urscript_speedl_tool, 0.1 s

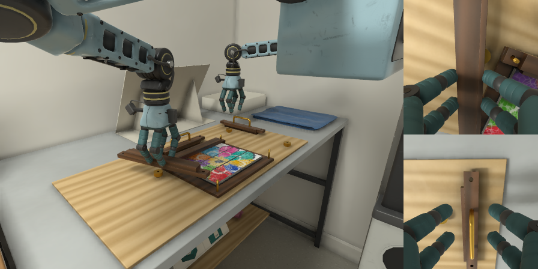R 125 237 984, 0 100 0, 69 0 73, 39, tips 19 -28 131, 19 28 131, -19 28 131, -19 -28 131. L -105 251 540, -1 100 0, 44 0 90, 24, tips 18 19 130, 19 -21 131, -19 -21 131, -19 19 131. Base. Camera 332, 0 34 94, 100 1 0

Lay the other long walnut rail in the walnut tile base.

speedl(in_tool([0.000, 0.000, 0.000, 0.00, 0.00, 0.00]), a=5) # right
rq_move(165) # right
set_thumb([0.000, 0.000, 0.000]) # right
set_index([0.000, 0.000, 0.000]) # right
set_middle([0.000, 0.000, 0.000]) # right
set_ring([0.000, 0.000, 0.000]) # right
speedl(in_tool([-0.217, 0.078, -0.016, 0.01, 0.00, -1.51]), a=5) # left
rq_move(234) # left
set_thumb([0.000, 0.000, 0.000]) # left
set_index([0.000, 0.000, 0.000]) # left
set_middle([0.000, 0.000, 0.000]) # left
set_ring([0.000, 0.000, 0.000]) # left
set_base([0.000, 0.000, 0.00])
